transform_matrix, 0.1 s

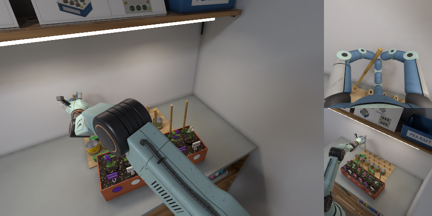R 818 247 1113, 100 0 -5, -1 -100 -1, 12, tips 0 -17 133, 13 8 133, -8 5 133. Base. Camera 45 169 1574, 68 -37 -63, -48 -88 0
matrix: 0.053 -0.005 0.999 0.818 -0.009 -1.000 -0.005 0.247 0.999 -0.009 -0.053 1.113; gripper: 0.012; thumb: 0.000 -0.017 0.133; index: 0.013 0.008 0.133; middle: -0.008 0.005 0.133
base: 0.000 0.000 0.000

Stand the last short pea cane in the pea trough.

matrix: 0.053 -0.005 0.999 0.818 -0.010 -1.000 -0.005 0.247 0.999 -0.009 -0.053 1.113; gripper: 0.009; middle: -0.004 0.002 0.133
